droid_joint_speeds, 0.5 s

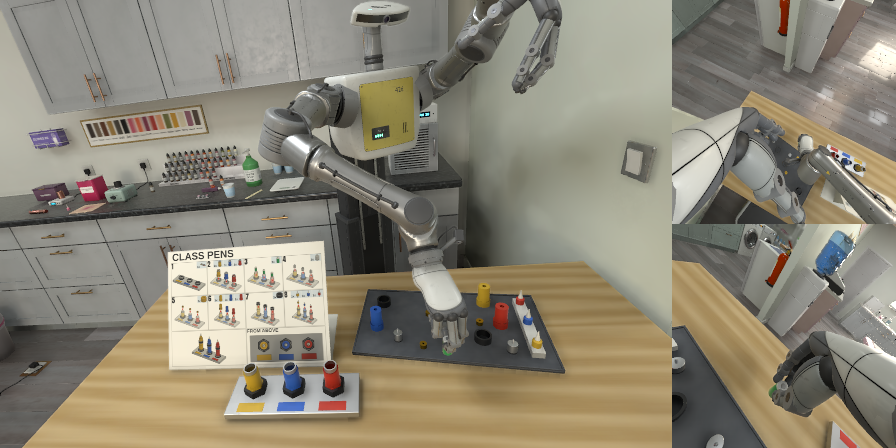R joints 73 56 -92 75 -126 47 -103, 735 -329 103, 1 1 -100, 94 -34 1, 9, tips 16 36 134, 26 60 135, 6 63 135, -11 47 60. L joints 110 2 -31 33 71 -101 81, 693 -204 585, -43 -54 -73, -79 -17 59, 104, tips 9 10 133, 25 -112 135, 6 -113 135, -11 -113 131. Torso joints 893. Base. Camera 1109 -708 593, -83 38 -40, 46 88 -12

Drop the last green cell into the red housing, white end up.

[-0.05, 0.37, 0.02, 0.21, 0.00, 0.25, 0.40, 1.00, -0.002, -0.001, 0.000, 0.000, 0.000, 0.000, 0.000, 0.000, 0.000, 0.000, 0.000, 0.000, 0.00, 0.00, 0.00, 0.00, 0.00, 0.00, 0.00, 0.00, 0.000, 0.000, 0.000, 0.000, 0.000, 0.000, 0.000, 0.000, 0.000, 0.000, 0.000, 0.000, 0.000, 0.000, 0.000, 0.000]
